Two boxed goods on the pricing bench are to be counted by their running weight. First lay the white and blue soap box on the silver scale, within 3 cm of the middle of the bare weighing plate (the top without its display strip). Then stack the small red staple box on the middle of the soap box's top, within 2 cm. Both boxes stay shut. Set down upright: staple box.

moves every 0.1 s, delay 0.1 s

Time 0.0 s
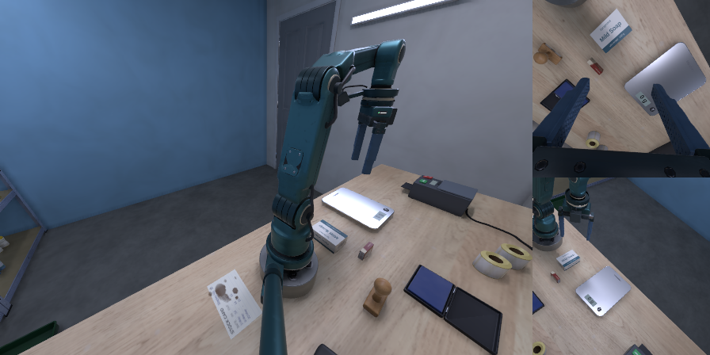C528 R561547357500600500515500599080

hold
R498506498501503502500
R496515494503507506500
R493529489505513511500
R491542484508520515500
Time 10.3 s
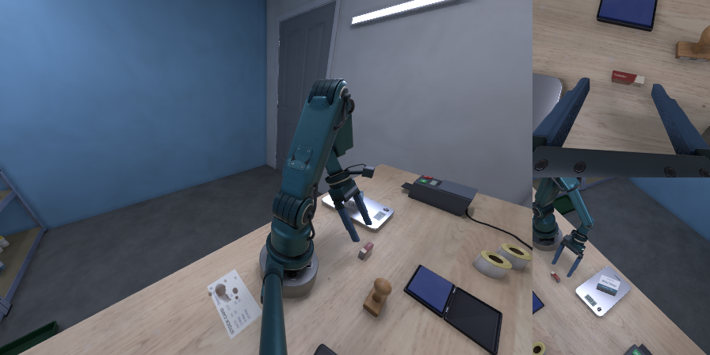C528 R568593342540580456424501435080

hold
hold
hold
R503509496
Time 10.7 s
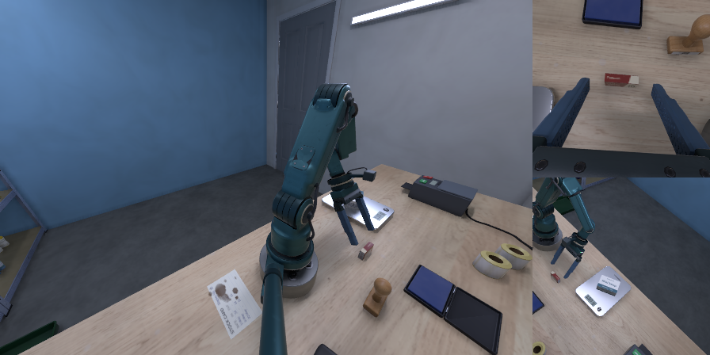C528 R567594340535580451419500441080

R505517492
R507525488
R508527487
R507523490
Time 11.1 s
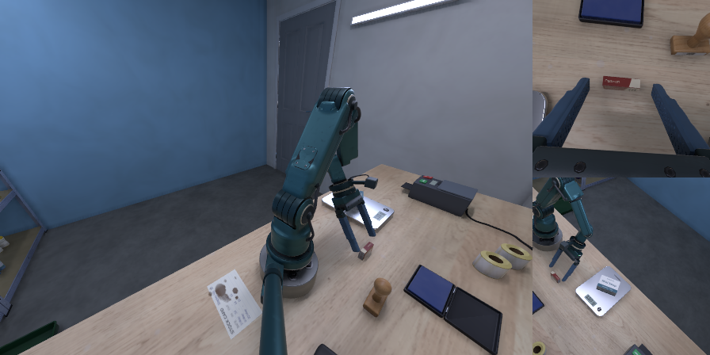C528 R569600338535580451419500441080

R506517493501500500484
R504510495
R502506497
R501503498
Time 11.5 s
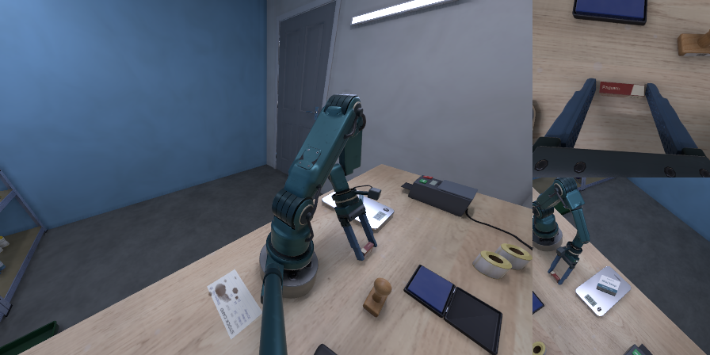C528 R571605335535580452419500441064

hold
hold
R500500500500500500482
hold
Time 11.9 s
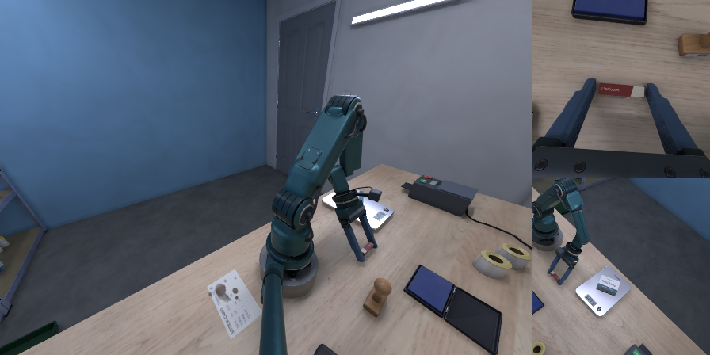C528 R571605335535580452419500441064

hold
hold
R500498500500500500491
R500489501500500500490
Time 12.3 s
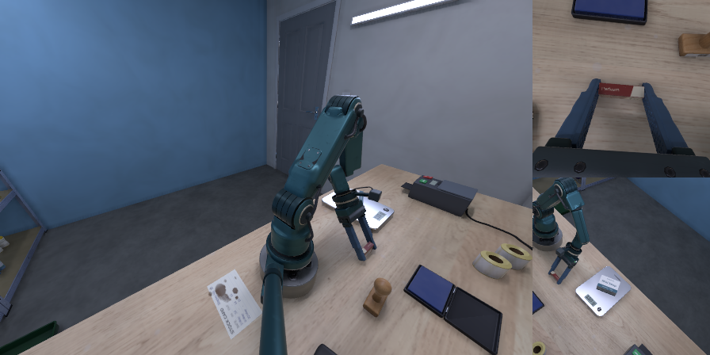C528 R571605335535580452419500441051

R501477502499500500490
R502463505
R503455509
R503457513500500500500
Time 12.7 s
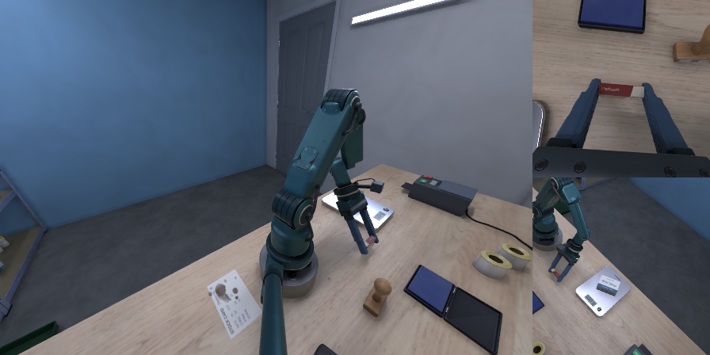C528 R571598336535580451419500441051

R503465515
R502478512
hold
hold
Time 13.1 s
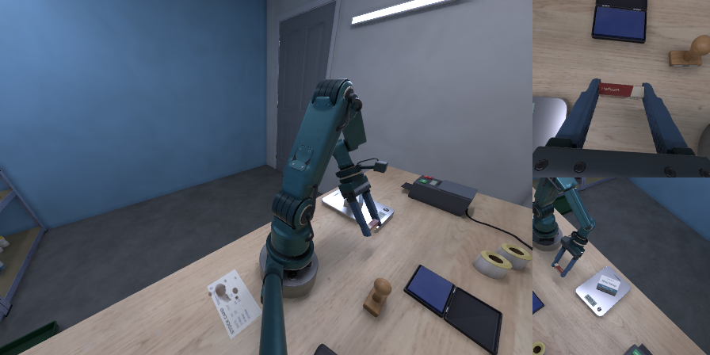C528 R572587340535580452419500441051

hold
hold
R503499506500497500500
R507497512500492500500
R511495522500486500500
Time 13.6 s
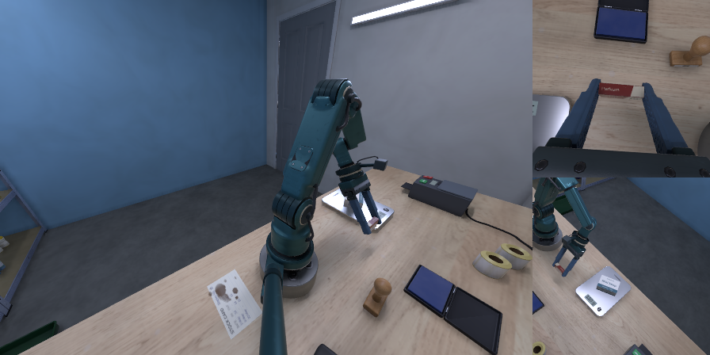C528 R573587341536580452420500440051

R514494529500481500500
R516493535500477499500
R517493539500475499500
R517492540500474500500
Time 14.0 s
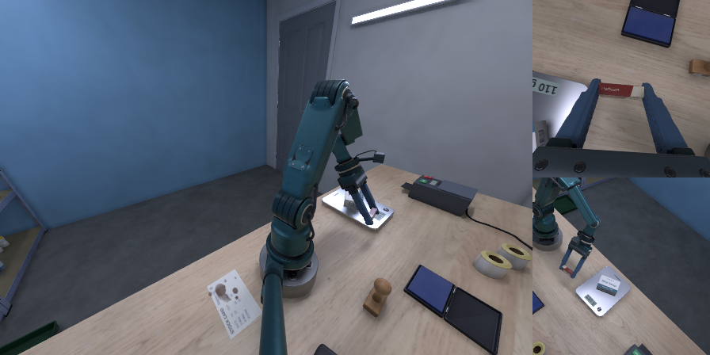C528 R577585350545580460434500425051

R517493541500474500500
R516493541500474500500
R515493541501474500500
R514494541501474500500
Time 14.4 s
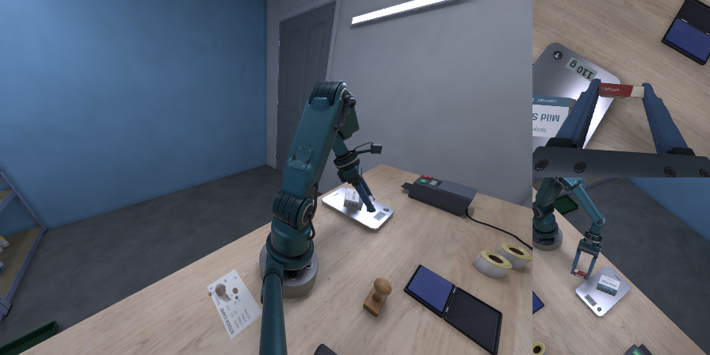C528 R583583363554580474457499410051

R513495541501474500500
R511498542500474500500
R510500542500473500500
R507503543501473500500
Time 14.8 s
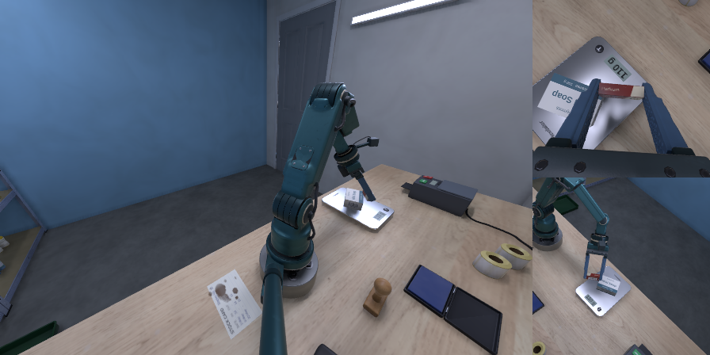C528 R587581376559580490484500401051

R505507543501474500500
R501513541501477500500
R498518536501480500500
R497522526500485500500
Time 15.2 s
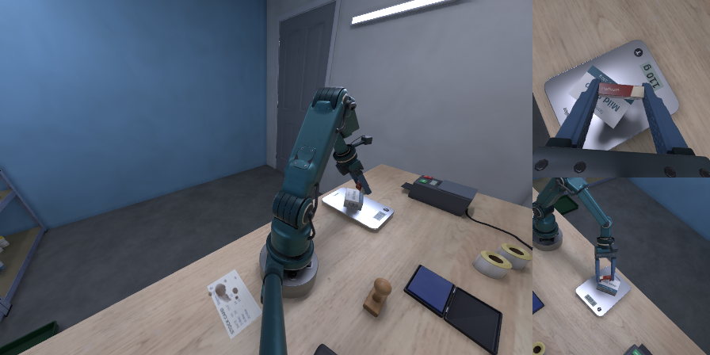C528 R588584389559580507512500401051

R497523516
R498521507
R499516503
R500510501
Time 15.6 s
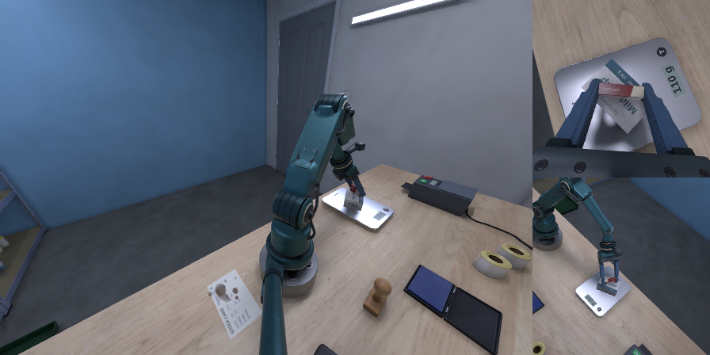C528 R588591394558580513522500402051

R500505500
hold
hold
hold
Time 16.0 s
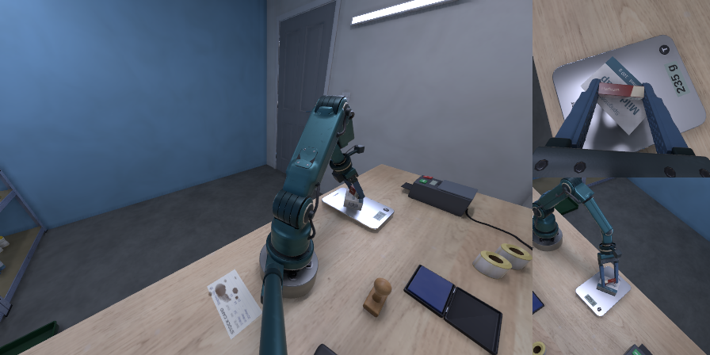C528 R588593394558580513522500402051

R500501500500500500520
hold
R500500500
hold
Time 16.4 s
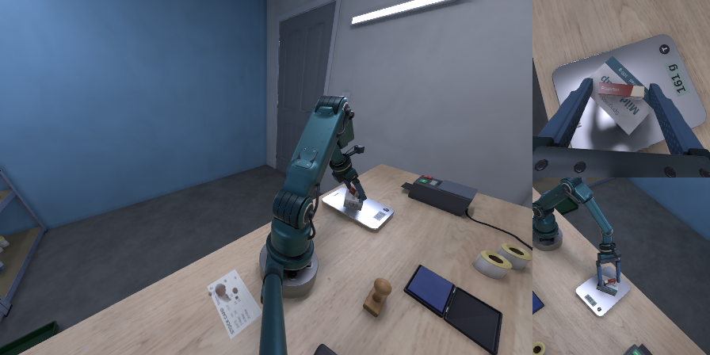C528 R588593394558580513522500402071

R499495500500500500508
R498487499
R496475499
R493463498
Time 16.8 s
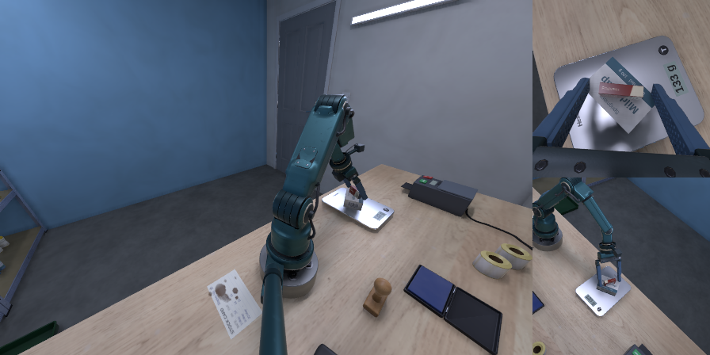C528 R587591394558580513522500402079

R492455498
R491453498
R492457499
R493465499
